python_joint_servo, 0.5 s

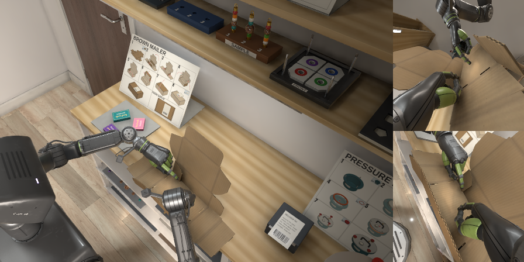R joints 33 21 -43 117 32 -99 26, 405 -62 824, -17 -9 -98, 85 49 -19, 0, tips 33 78 95, 29 109 122, 5 41 64, -10 38 59, -22 37 54. L joints 34 37 -41 82 107 -54 -81, 508 107 796, 24 -44 -86, -8 88 -47, 0, tips 33 -78 95, 29 -110 122, 5 -40 64, -10 -38 59, -22 -38 55. Torso joints 378. Base. Camera 73 -474 1876, 47 46 -75, 70 -72 0
right.servo_j([0.576, 0.371, -0.750, 2.049, 0.560, -1.725, 0.447])
right.gripper.move(0.000)
right.move_thumb(0.033, 0.078, 0.095)
right.move_index(0.029, 0.109, 0.122)
right.move_middle(0.005, 0.041, 0.064)
right.move_ring(-0.010, 0.038, 0.059)
right.move_little(-0.022, 0.037, 0.054)
left.servo_j([0.592, 0.652, -0.710, 1.439, 1.874, -0.935, -1.419])
left.gripper.move(0.000)
left.move_thumb(0.033, -0.078, 0.095)
left.move_index(0.029, -0.110, 0.122)
left.move_middle(0.005, -0.040, 0.064)
left.move_ring(-0.010, -0.038, 0.059)
left.move_little(-0.022, -0.038, 0.055)
torso.move(0.378)
base.move(0.000, 0.000, 0.000)

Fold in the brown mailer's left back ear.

right.servo_j([0.585, 0.359, -0.766, 2.010, 0.568, -1.743, 0.439])
right.move_index(0.030, 0.114, 0.120)
left.servo_j([0.585, 0.711, -0.717, 1.504, 1.856, -0.935, -1.338])
left.move_index(0.028, -0.110, 0.122)
left.move_ring(-0.010, -0.037, 0.060)
left.move_little(-0.022, -0.038, 0.054)
